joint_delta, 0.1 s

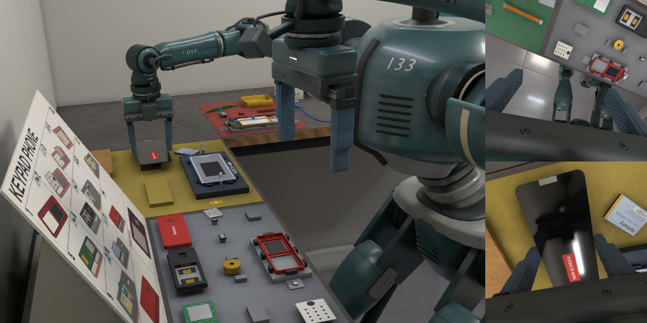R joints 108 86 -109 100 -89 88 -67, 385 -484 33, 0 1 -100, -99 16 0, 72. L joints 137 48 -107 110 125 -98 60, 367 197 248, 0 0 -100, 0 -100 0, 110. Torso joints 273. Base. Camera 699 734 475, -38 -85 -37, -91 42 -3

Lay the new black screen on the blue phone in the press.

R526508535540513559534496
